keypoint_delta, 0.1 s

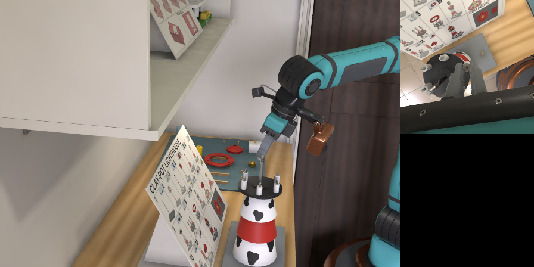R 176 510 1163, -31 94 15, 42 -1 91, 12. Camera 1557, 1 37 93, 100 -3 0

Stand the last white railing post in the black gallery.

R502504481505501510495501489
